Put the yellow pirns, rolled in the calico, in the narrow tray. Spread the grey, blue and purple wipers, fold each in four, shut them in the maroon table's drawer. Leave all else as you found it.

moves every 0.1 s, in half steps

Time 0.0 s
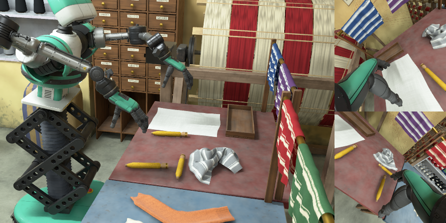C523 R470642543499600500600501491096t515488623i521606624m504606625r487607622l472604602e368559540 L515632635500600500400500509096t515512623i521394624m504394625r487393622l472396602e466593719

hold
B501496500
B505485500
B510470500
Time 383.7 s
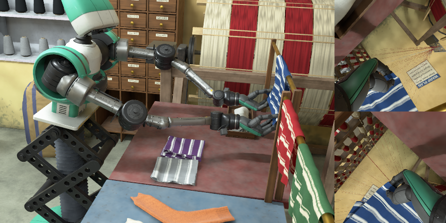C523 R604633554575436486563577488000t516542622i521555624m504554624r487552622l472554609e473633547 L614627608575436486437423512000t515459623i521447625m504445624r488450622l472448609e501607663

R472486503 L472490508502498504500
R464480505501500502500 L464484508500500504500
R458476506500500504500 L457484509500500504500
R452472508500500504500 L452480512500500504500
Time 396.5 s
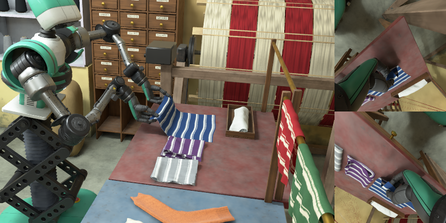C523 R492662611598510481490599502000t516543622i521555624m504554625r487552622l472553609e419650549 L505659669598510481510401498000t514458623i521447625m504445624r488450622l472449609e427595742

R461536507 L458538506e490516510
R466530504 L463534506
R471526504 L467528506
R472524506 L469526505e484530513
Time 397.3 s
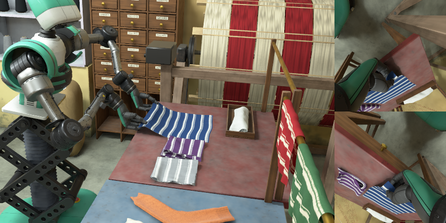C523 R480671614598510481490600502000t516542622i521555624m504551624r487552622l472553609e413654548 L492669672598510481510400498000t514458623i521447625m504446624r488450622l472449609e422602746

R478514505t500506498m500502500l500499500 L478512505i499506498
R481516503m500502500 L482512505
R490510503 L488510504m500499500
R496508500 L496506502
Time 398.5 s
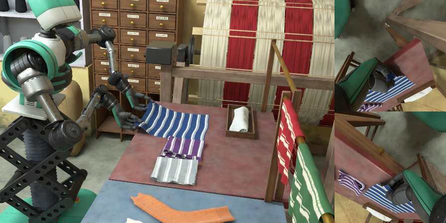C523 R474670615598507481493600501006t515537624i521558625m504559625r487558622l472558609e411655548 L487668672598506481506400499004t515462624i521444625m504442625r488443621l472442609e419603749

R473500505497500481500t500493501i500504500m500503500r500505500l500506500 L473500505498500483500t500506501i500495500m500498500l500495500
R467506506495500478500t500492500i500507500m500507500r500508500l500507500 L467506506498500479500t500508500i500493500m500494500r500492500l500493500
R463508506494500476500t500499500i500501500m500502500r500504501 L463510506496500475500t500502500i500499500m500498500r500495500e473536510
R461512507494500476500t500494500i500506500m500507500r500507500l500507500 L461512507496500475500t500507500i500493500m500493500r500491500l501492500e472538511
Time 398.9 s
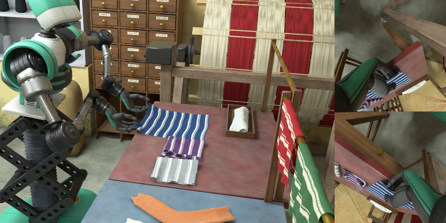C523 R468671616598491481509600498021t515529624i521565625m504565625r487565622l472567609e409656548 L480669674598491481491400501019t515470624i521437625m504436625r488436621l472435609e415608751

R463510506497500477500 L463510506495500478500t500506500m500494500l501493500e475532509
R475508504499500485500i500504500 L475506504497500486500e486520503
hold
hold
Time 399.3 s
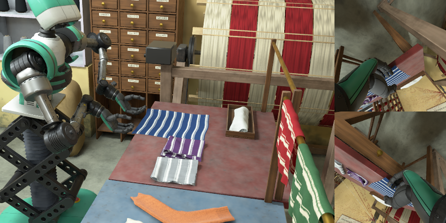C523 R463672617597482482518598497029t515525624i521569625m504569625r487569621l472571609e407657548 L476670675597483482483402503030t515475624i521431625m504431625r488430621l473429609e411612752

hold
hold
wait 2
Le488512504
L499500498e477522508
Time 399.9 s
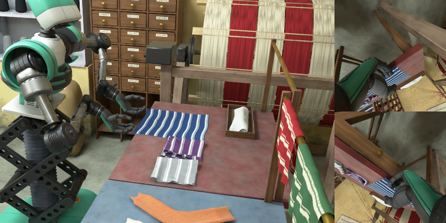C523 R463672617597482482517598497029t515525624i521569625m504569625r487569621l472571609e407658548 L476670675597483482483401503030t515475624i521431625m504431625r488430621l473429609e411613752

Le470528507
Le472522506
Le473520505
Le475520504
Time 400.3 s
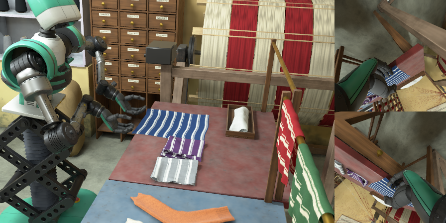C523 R463672617597482481517598497029t515525624i521569625m504569625r487570621l472571609e407657548 L476670675597483482483401503030t515475624i521431625m504431625r488430621l473429609e405618753

Le475520504
Le477520503
Le477518503
Le476520502
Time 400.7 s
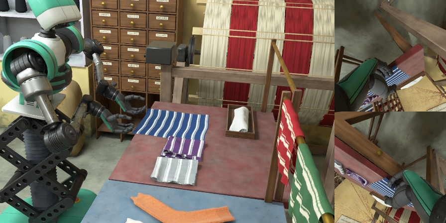C523 R463672617597482482517598497029t515525624i521569625m504569625r487570621l472571609e407658548 L476670675597483482483401503030t515475624i521431625m504431625r488430621l473429609e400622754

Le475520500
Le475520500
Le474522498
L499500498e474522498
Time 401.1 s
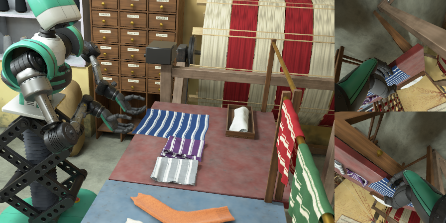C523 R463672617597482482517598497029t515525624i521569625m504569625r487570621l472571609e407657548 L476670675597483482483401503030t515475624i521431625m504431625r488430621l473429609e395626753

Le481516499
hold
hold
hold
R500500500502500499500 L500500500497500499500
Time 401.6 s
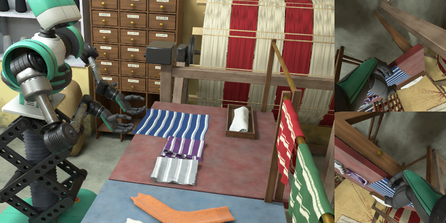C523 R463672617597482482517598497029t515525624i521569625m504569625r487570621l472571609e407657548 L476670675597483482483401503030t515475624i521431625m504431625r488430621l473429609e393628753

R500500500506502499500 L498500501494498501500
R498500501512504498500 L497500499486496503500
R497500504521506498500 L496498497480494504500
R496500505529508496500 L495500498472490506500
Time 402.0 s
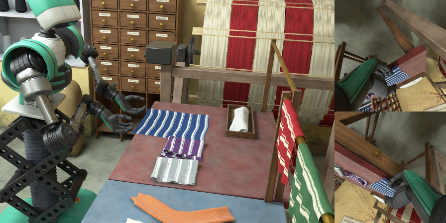C523 R463672617596483478519598505029t515525624i521569625m504569625r487570621l472571609e406658548 L476670675598483486484402512030t515475624i521431625m504431625r488430621l473429609e393628753

R495500503533512494500 L495500498467488506500
R495500503536512492500 L495500498463488506500
R495500503539512493500 L495500498463488506500
R495500503539512493500 L496500500461486507500
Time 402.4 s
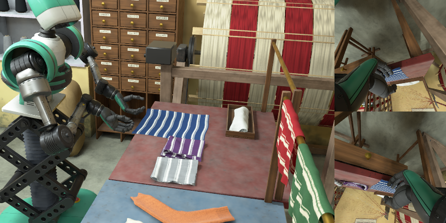C523 R462672617593486466524593528029t515525624i521569625m504569625r487570621l472571609e402660548 L475670675599486498487407534030t515475624i521431625m504431625r488430621l473429609e391628754

R496500502537512494500 L495500498461486507500
R497500504537512494500 L495500498461488507500
R497500504539512493500 L495500498463488506500
R496500505539512493500 L497500499463488506500
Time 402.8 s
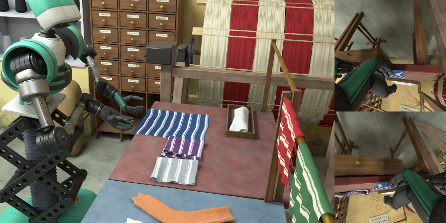C523 R461673617589493454532581549029t515525624i521569625m504569625r487570621l472571609e399662549 L474671675599492510488419557030t515475624i521431625m504431625r488430621l473429609e390627754

R496500502539512493500 L497500499463486506500
R498498501539512493500 L499498498461486507500
R498500501537514494500 L499498498462488509500
R498500501537514494500 L497498499464488508500
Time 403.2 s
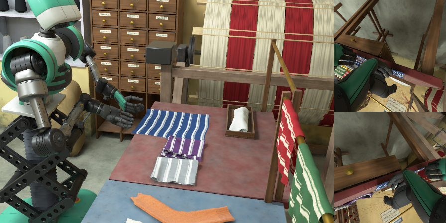C523 R461673617584502446541564566029t515525624i521569625m504569625r487570621l472571609e395663549 L473671675598502520486437576030t515475624i521431625m504431625r488430621l473429609e389627755

R499500503536512492500 L497500499463486506500
R500498500538512491500 L499500498461486507500
R500498500539512493500 L499500498461488507500
R500500500539512493500 L500500500463488506500
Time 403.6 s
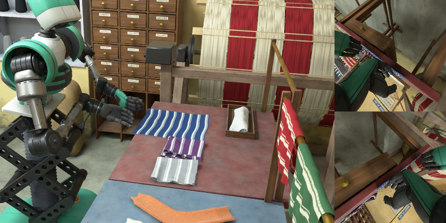C523 R461673617579514440550542576029t515525624i521569625m504569625r487570621l472571609e391664548 L473671675595514527481458589030t515475624i521431625m504431625r488430621l473429609e387627755

R500500500537512494500 L500500500463486506500
R500500500537514494500 L502500499461486507500
R500498500539514493500 L502498499461486507500
R501500502538512491500e489502497 L502500499463486506500
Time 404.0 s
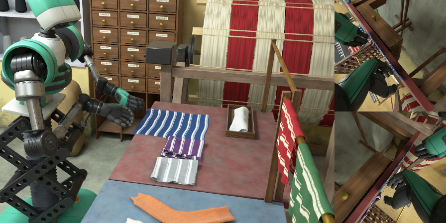C523 R461674617574527438559518579029t515525624i521569625m504569625r487570621l472571609e387665549 L473672675592527530474482595030t515475624i521431625m504431625r488430621l473429609e386627755

R502500499536512492500 L502500499463486506500
R504500498537512494500 L502500499463488506500
R502498499539514493500 L501500502461488507500
R502498499539514493500 L503500501461486507500
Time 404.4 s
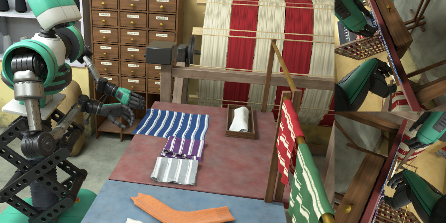C523 R461674617570540441566494575029t515525624i521569625m504569625r487570621l472571609e385666548 L473673675587539529466506594030t515475624i521431625m504431625r488430621l473429609e384628755

R502500499535512493500 L503500501465486507500
R502500499522508495500 L502500499478492505500
hold
hold
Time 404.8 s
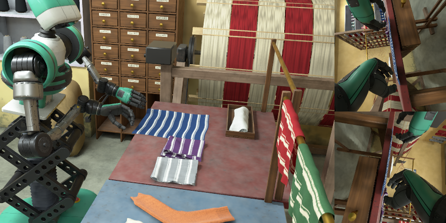C523 R461675617568547444570479568029t515525624i521569625m504569625r487570621l472571609e382666549 L474673675584548527460521589030t515475624i521431625m504431625r488430621l473429609e382629754

hold
R501500497515504499500 L500500500486494503500
R503500496531510495500 L503500501471488504500
R503500496539514493500 L504500500463486506500
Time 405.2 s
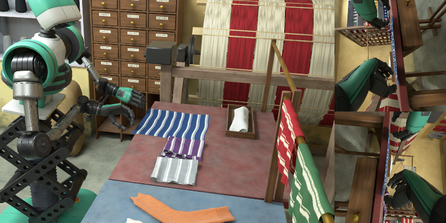C523 R461675617567552447572472563029t515525624i521569625m504569625r487570621l472571609e381666548 L474673675582552525456528585030t515475624i521431625m504431625r488430621l473429609e381630754

R504500498539514493500e489502501 L504500500461486507500
R505500497537514494500 L505500502461486507500
R505502497537512494500 L505502502461486507500
R504502498537512494500 L505502502463486506500
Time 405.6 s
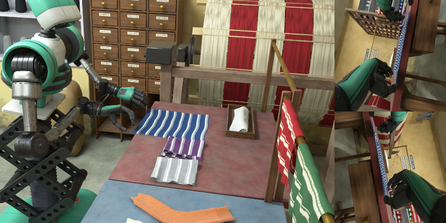C523 R462676617565562456576453546029t515525624i521569625m504569625r487570621l472571609e378667549 L475674675577562517446547570030t515475624i521431625m504431625r488430621l473429609e378633753

R504500495538514491500 L503502501463486506500
R504500495539514493500 L505502502463486506500
R504502495537514494500 L507502501461486507500
R505502497537514494500 L507504501462486509500
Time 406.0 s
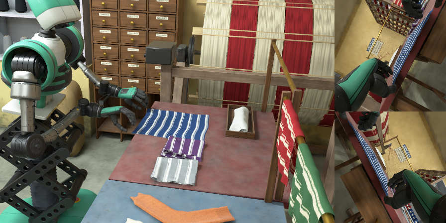C523 R463676616565569468576440524029t515525624i521569625m504569625r487570621l472571609e375667550 L476675675572569507438560550030t515475624i521431625m504431625r488430621l473429609e374637750

R505504497537514494500e491502505 L505502502464486508500
R507502496536514492500 L505504502463486506500
R506502494536512492500 L507504501464488505500
R504502495531510495500 L505504502469490505500
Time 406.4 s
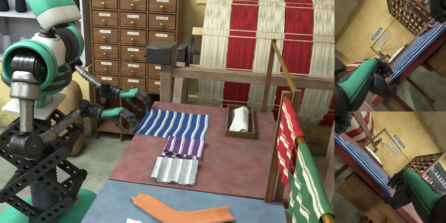C523 R464677616566573480574433500029t515525624i521569625m504569625r487570621l472571609e372668551 L477676675568573494431567527030t515475624i521431625m504431625r488430621l473429609e370642747

R503502496525508496500 L504500500475490504500
R504502498516508496500 L503500501484492504500
R502502499511504499500t500501500i500499500m500498500r500499500l501499500 L503502501490496503500r500501500l500501500e501504497
R502500499504502500500t500504500i500498500m500499500 L504502500t501495500i500503500m500501500
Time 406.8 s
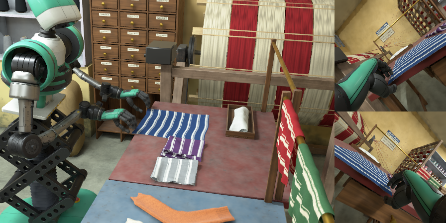C523 R465677616567573487572432487029t515525624i521569625m504569625r487569621l472571609e371668552 L477676675567574488428568514030t515475624i521431625m504431625r488430621l473429609e368644745

R504500500t500501500i500499500m500498500 L505502497t500499500i500501500
R508502498t500504500i500498500 L508502498t500496500i500502500r500501500
R512504498t500499500i500500501 L512502498t500501500i500499500m500501500
R514504497i500501500 L514504497
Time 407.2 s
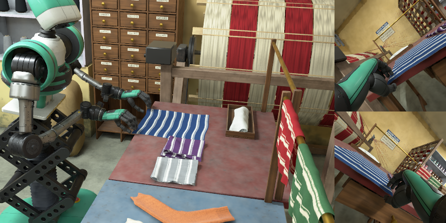C523 R467678616567574487572432487024t515528624i521567625m504567625r487569621l473570609e372668552 L479677675567574488428568514025t515472624i521433625m504432625r488432621l473429609e369645744

R516504496t500499500i500499500r500499500l500499500 L516504496i499500500m500501500l500501500
R514504497501500502500 L515504499499500503500i500501500
R512504498502500504500i500499500r500499500 L514506497501500506500i500501500
R511504499502500508500 L512506498503500510500
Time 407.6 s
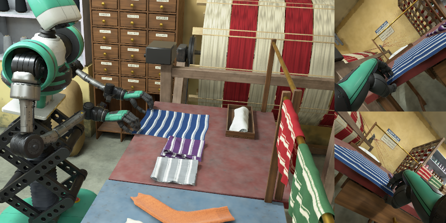C523 R469679615566574488573433486025t515527624i521566625m504567625r487568621l473570609e373669553 L482678674565575487426566514026t515474624i521433625m504433625r488432621l473430609e372647743

R508506498501500511500 L511506499502500512500
R506504499502500508500 L507504501501500511500
R504504500501500506500 L504502500501500506500
hold
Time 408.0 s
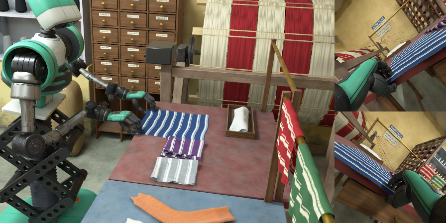C523 R471680615561578488577438486025t515527624i521566625m504567625r487567621l473570609e374669554 L484679674560579488422561515026t515474624i521433625m504433625r488432621l473430609e377645745

L500500500501500502500
hold
hold
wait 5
R500498500502500504500i500499500r500496500l500496500 L502496499500500504500r500504500l500504500
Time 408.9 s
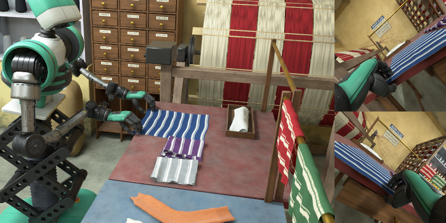C523 R471680615561579488577438486025t515527624i521566626m504567625r487567621l473570609e374669554 L484679674559580489422560515026t515474624i521433625m504433625r488432621l473430609e377645745

R502494499503500510500t500505499i500497499m500499500r500494500l500494500 L502494499502500508500t500496499i500503499m500501499r500506500l500506500
R504492500502500512500t500502500i500497500m500498500r500499500l500498500 L504492500502500512500t500499500i500502500m500502500r500501500l500502500
R506492499503500514500t500504500i500495500m500496500r500496500l500496500e514500506 L504492500503500514500t500496500i500504500m500504500r500504500l500504500
R504490500502500517500m500495500 L504490498503500519500i500503501
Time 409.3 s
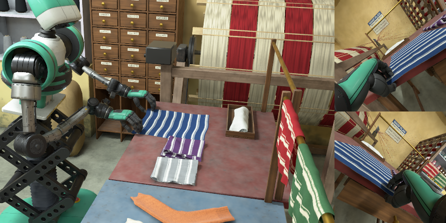C523 R471680615554583490582445484020t515530624i521563625m504565625r487564621l473565609e375669555 L484678674553584490417554516022t515472624i521435625m504435625r488436621l473434609e382643747

R504490500503500519500t500503500i500495500m500495500r500495500l500495500 L502490499504500520500t500497500i500505500m500505500r500505500l500505500
R504492500503500514500t500503500m500495500 L503492501503500514500t500497500i500505500m500505500r500504500
R506492499502500508500t500504500i500496500m500495500r500496500l500496500 L504492500502500508500t500497500i500506499m500505500r500504500l500504500
R505492497501500506500i500497500m500496500l500498500 L504494498501500506500t500497500i500504500m500505500
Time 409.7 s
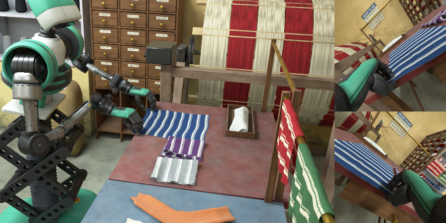C523 R472678615546588491587453484010t515533624i521558625m504559625r487559621l473560609e378670557 L485677674544589492412545517013t515468624i521441625m504441625r488441622l472440609e387640748

R505492497502500508500t500504500i500495500m500495500r500495500l500496500 L504492498501500506500t500501500i500505500m500505500r500505500l500504500
R506492499503500510500t500499500i500495500m500495500r500495500l500494500 L504492500501500506500i500504500m500505500r500505500l500506500
R506492499501500511500i500494500m500495500r500495500 L504492500502500508500i500505500m500505500r500505500l500506500
Ri500494500m500495500r500495500l500494500 Li500505500m500505500r500505500l500506500
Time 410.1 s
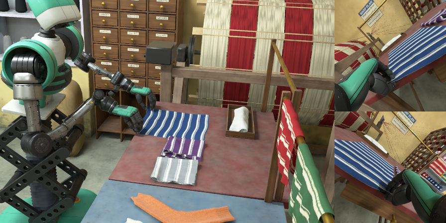C523 R473677615540591493590459483006t515532625i521553626m504553625r487553622l472554610e380670559 L485675673540591493410541517008t515469624i521447625m504446625r488447622l472446610e389639748

R502498499i500494499m500495500r500495500l500495500 L502498499i500505500m500505500r500505500l500505500
Rm500495500r500495500 Li500506499m500505500r500505500
Rt500506499i500497499m500500499 Lt500496500i500503499m500501500
Rt501512497i499496498m500499498 Lt500490498i499504498m500501499
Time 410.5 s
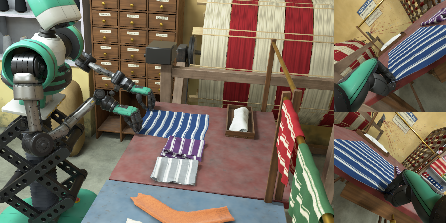C523 R473676615539592493590460483001t515532624i521548625m504548625r487547622l472549610e381670559 L485675673539592493410540517002t515469624i521453624m504452625r488452622l472451610e390639748

Rt501517495i499493497m500498498 Lt501484496i499506498m500503498
Rt501516495i499492497 Lt501484495i499507497
hold
Lt501490497i500506498
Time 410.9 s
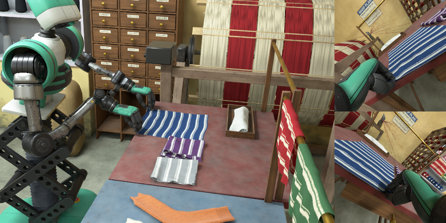C523 R473676615539592493590460483000t515535624i521549625m504549624r487547622l472549610e381670559 L485675673539592493410540517000t515465624i521453625m504453624r488453622l472451610e390639748

Rt502515495i499491496m501497499 Lt501494498i500504498m500501500
hold
Lt500492498i499504498
Lt501490498i499504499
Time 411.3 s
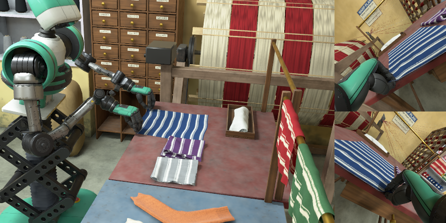C523 R473676615539592493590460483000t515536624i523549625m505549625r487547622l472549610e381670559 L485675673539592493410540517000t515466624i521454624m504453625r488453622l472451610e390639748

Rt501509497i498493497m500498499 Lt501489497i499505498m501502499
Rt501510497 Lt501488497
R500498500t501512497i498492497m500497499 L503498501t501493498i500505498m500501500
R502496499501500497500t501513496i498491497 L503494501499500498500
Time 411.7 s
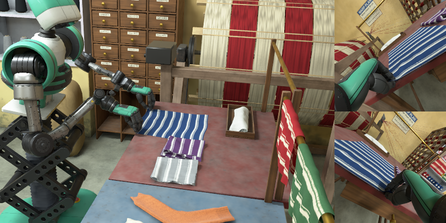C523 R473676615539592492590460483000t515536624i522549625m504549625r487547622l472549610e381670559 L485675673539592493410540517000t515465624i521452625m504453625r488453622l472451610e390639748

R504492498499500494500t502514495i498490496 L504490500499500494500
R504486500497500490500t502515495m500496498 L504486498498500492500
R508480498498500488500t501509497i499494497m500498499 L505482497499500489500t500491498
R514476497498500488500t501511497m500498499 L508478498498500488500t501490497i499506498m501502499e499496503
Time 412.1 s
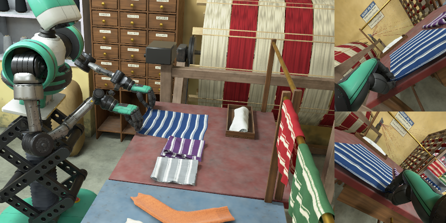C523 R474674614545589492588454484000t515535624i522548625m504548625r487547622l472549610e381670558 L487672673544590492412545517000t515464624i522452625m504453625r488453622l472451610e389640748

R522472495499500489500t502512496i498493497m500497499 L516474496499500489500t501489497
R530468493499500494500t502514496 L525470496498500492500t501488496i498508497m501504498
R536468490t502515495i499493497 L533468494t501487496m500504498
R538468491t503516495i499492497m500497498 L539468493t501485495i498508497
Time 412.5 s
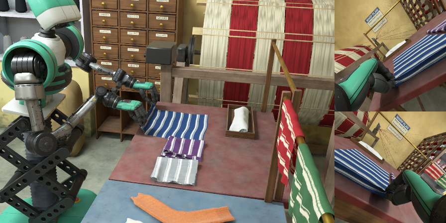C523 R480668613549587491585450484000t514535624i521548625m504548625r487547622l472549610e385669559 L491667672549587491415550516000t515464624i521453625m504454625r488453622l472451610e392640747

R540470490t503517495e540494506 L541468492
R543470491501500502500e544492506 L543470491
R548472488501500506500i499491496 L547472491502500504500
R552476488503500510500 L553474490502500508500
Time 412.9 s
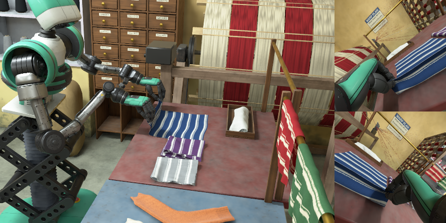C523 R489662611547588491586452484000t514536625i521549625m504548625r487547622l472549610e393668561 L500661670548587491414549516000t515464624i520453625m504454625r488453622l472451610e400642743

R558480485502500512500 L558478489501500511500
R560484486503500514500 L561482488502500512500
R562486485504500516500m501496498e563472507 L563484487504500516500
R562490485504500516500e569464493 L565488486504500516500
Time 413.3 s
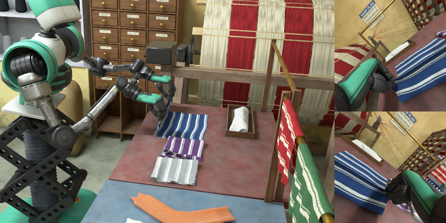C523 R501659609538592493591461483000t514537624i522550625m504548625r487547622l472549610e405664565 L512657668540592492410540517000t515464624i520453625m504454625r488453622l472451610e413643736

R563494482501500515500e561464495 L564492484504500516500
R562502485503500514500e551468502 L562500485503500514500
R559506487502500512500e546466498 L561504488502500512500
R558512485504500512500e544464490 L560512489502500512500
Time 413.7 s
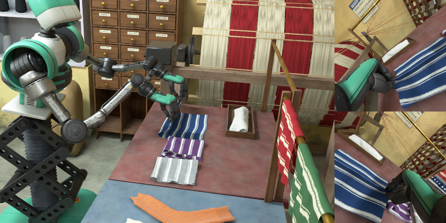C523 R513659606528596495594471482000t514537624i522550625m504548625r487547622l472549610e416657564 L524657664529595494406530518000t515464624i520453625m504454625r488453622l472451610e425641726

R556516486503500510500e539466493 L560516489501500511500
R556518486503500510500e537466494 L560518489503498510500
R554520487502500508500e536466495 L557522488502498508500
R552522486502500508500e532470501 L553522490502500508500
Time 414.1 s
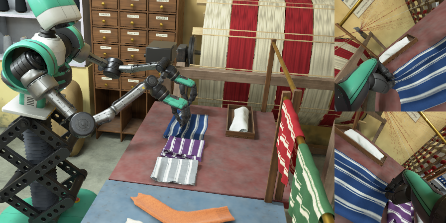C523 R524663603521598496596478482000t514537624i522550625m504548625r487547622l472549610e424650563 L536660662522598496404522518000t515463624i520452625m504454625r488453622l472451610e434638716

R545524487502500508500e526474506 L547524491502500508500
R538522491502500508500e525472505 L542522494502500508500
R534522491501500506500e522470499 L536524495501498506500
R529522491501500506500e520476503 L530524497501498506500
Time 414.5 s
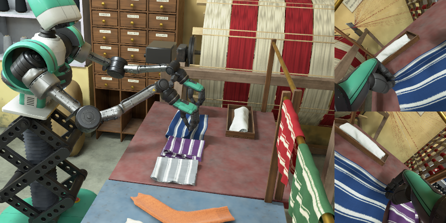C523 R532667602515599497597484482000t514537624i522550625m504548625r487547622l472549610e430644564 L545665660515599497403516519000t515463624i520452625m504454625r488453622l472451610e440634707

R523522492500500504500 L526522498503500505500
R520522494500500504500 L523520497503500505500
R518520495500500504500 L520520496500500504500
R516518496500500504500 L517518498500500504500
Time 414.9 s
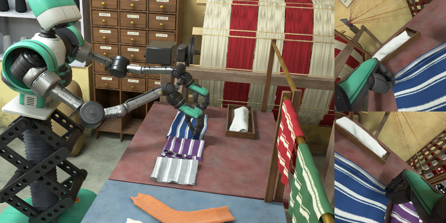C523 R537672600511599498598488482000t514537624i522550625m504548625r487547622l472549610e433641566 L550670659511599498402511519000t515463624i520452625m504454625r488453622l472451610e444631700

R514516497500500504500 L513516500502500504500
R512512496 L511510499
R508508498501500502500 L507506501501500502500
R504506498 L504504500
